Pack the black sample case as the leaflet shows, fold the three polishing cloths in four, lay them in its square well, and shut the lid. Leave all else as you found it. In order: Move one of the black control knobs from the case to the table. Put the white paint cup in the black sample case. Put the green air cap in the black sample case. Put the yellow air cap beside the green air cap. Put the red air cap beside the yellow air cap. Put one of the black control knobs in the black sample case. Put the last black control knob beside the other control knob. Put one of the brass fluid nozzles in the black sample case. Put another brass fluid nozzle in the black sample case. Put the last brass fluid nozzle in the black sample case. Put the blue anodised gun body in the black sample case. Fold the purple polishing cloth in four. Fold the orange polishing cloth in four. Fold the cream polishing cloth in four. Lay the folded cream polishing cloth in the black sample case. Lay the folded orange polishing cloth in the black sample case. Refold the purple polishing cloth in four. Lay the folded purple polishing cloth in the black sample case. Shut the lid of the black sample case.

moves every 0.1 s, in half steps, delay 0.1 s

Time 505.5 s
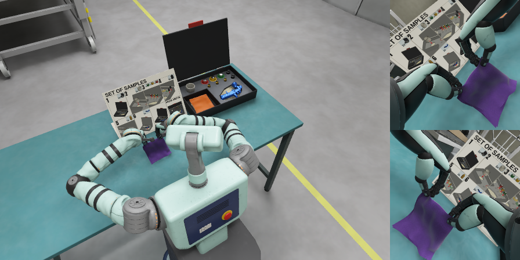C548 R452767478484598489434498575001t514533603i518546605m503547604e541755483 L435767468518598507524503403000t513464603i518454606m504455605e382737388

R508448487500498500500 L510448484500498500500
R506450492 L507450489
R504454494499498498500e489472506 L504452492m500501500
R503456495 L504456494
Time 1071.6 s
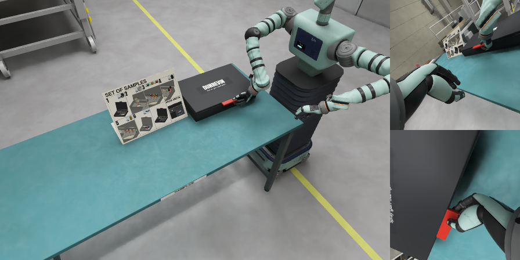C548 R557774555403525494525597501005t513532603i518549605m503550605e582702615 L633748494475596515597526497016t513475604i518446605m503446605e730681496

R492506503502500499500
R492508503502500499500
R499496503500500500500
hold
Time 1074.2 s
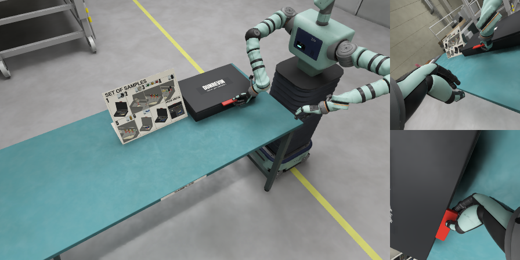C548 R557775554403524494524597502008t514527604i518547605m503548605e582702614 L633748494475596515597526497016t513475604i518446605m503446605e730681496

R504496501
R513496496t500496499i500505500m500505500
R523496492t499497500i500506501m500506500
R528496491t499491500i500511501m500510500
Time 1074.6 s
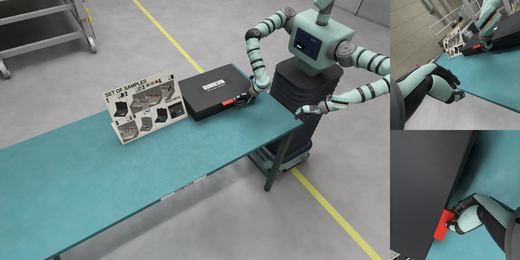C548 R559775553403525494525597501013t514525603i518550604m503551604e583702613 L632748494475596515597526497016t513475604i518446605m503446605e730681496

R530496488t499496501i500506501m500505501
R528492491t500492501i500509501m500508501
R532486494t500497501i500504501m500504501
R531476498496500495500t500492500i500508500m500508500
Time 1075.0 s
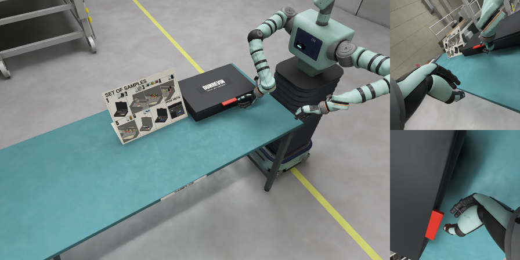C548 R565774550403525494525597501030t513517604i518560605m503560605e586702610 L633748494475596515597526497016t513475604i518446605m503446605e731681496

R531466504492500490500t500499500i500501500m500502500
R532460508490500489500t500494500i500506500m500506500
R532456508490500489500t500499500i500502500m500502500
R531454511490500489500t500495500i500506500m500506500
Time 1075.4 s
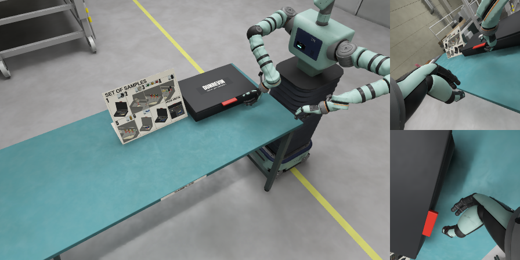C548 R573767551405532492532595496041t513512605i518566606m503566605e584697612 L632748494475596515597526497016t513475604i518446605m503446605e730681496

R529454511490500489500t500499500i500502500m500502500
R524454515487500487500t500496500i500504500m500504500
R518450517487500487500t500498500i499502500m500502500
R515448520487498487500t500496500i499503500m500504500
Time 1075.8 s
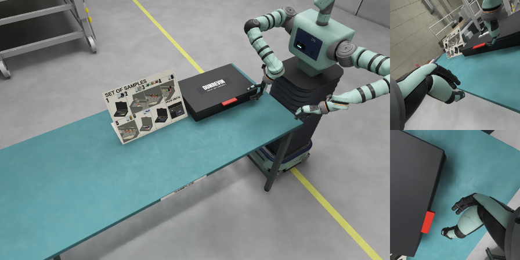C548 R578759553408539489540591489047t512510605i518569606m503569605e580690617 L633748494475596515597526497016t513475604i518446605m503446605e730681496

R515450520487498487500m500502500
R515450520487500485500t500497500i500503500m501503500
R515450520487500485500t500497500i500503500
R515450520487498487500m500502500
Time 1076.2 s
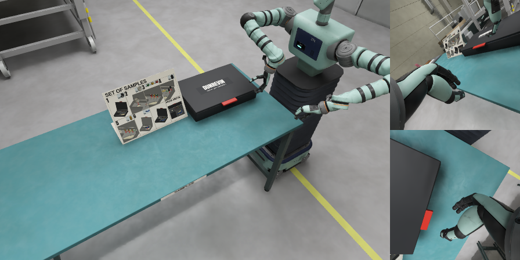C548 R582748556413547483549585480054t512506605i517572606m503573605e575685626 L632748494475596515597526497016t513475604i518446605m503446605e730681496

R513452519487498487500t500497500i500502500m500502500
R513456519490500489500
R509464516491500490500
R506474513494500494500
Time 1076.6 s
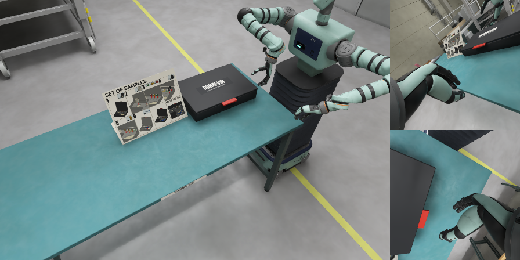C548 R586737560419554477558577473059t512503605i517575606m504575605e571682635 L632748494475596515597526497016t513475604i518446605m503446605e730681496

R505482509496500495500
R504488505
hold
hold
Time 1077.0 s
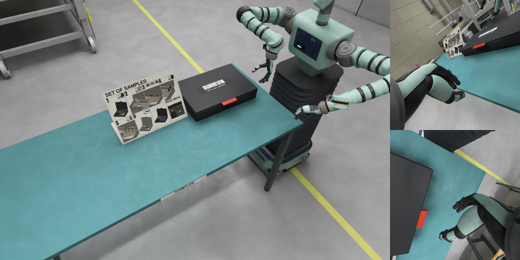C548 R586734561421556475561574471060t512503605i517575606m504575605e570681638 L632748494475596515597526497016t513475604i518446605m503446605e730681496

hold
hold
hold
R499498504
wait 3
Lt500506500i500494500m500494500
Lt500512500i500489500m500489500
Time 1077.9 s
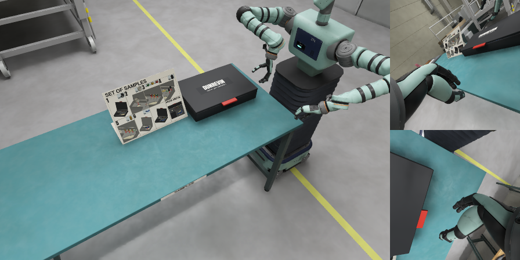C548 R586734562421556475561574471060t512503605i517575606m504575605e570681638 L632748494475596515597526497016t513475604i518446605m503446605e730681496

Lt500516500i500484500m500485500
Lt500517500i500483500m500484500
Lm500488500
hold
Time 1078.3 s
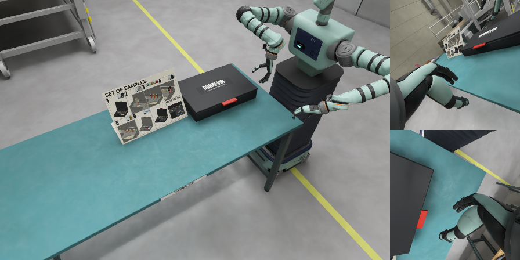C548 R586734562421556475561574471060t512503605i517575606m504575605e570681638 L632748494475596515597526497052t513493605i518428605m503429605e730681496

hold
hold
hold
hold
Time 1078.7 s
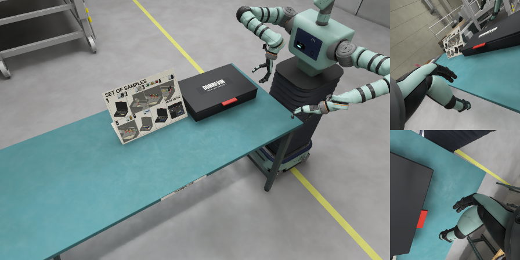C548 R586734562421556475561574471060t512503605i517575606m504575605e570681638 L632748494475596515597526497060t513497604i518424605m503424605e730681496

hold
hold
hold
hold
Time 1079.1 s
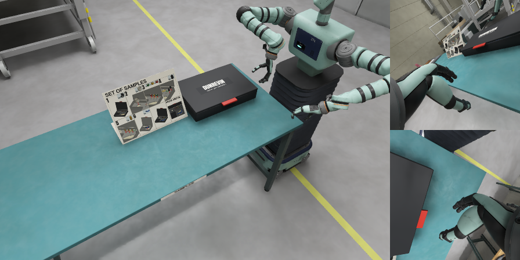C548 R586734562421556475561574471060t512503605i517575606m504575605e570681638 L632748494475596515597526497060t513497604i518424605m503424605e730681496

done
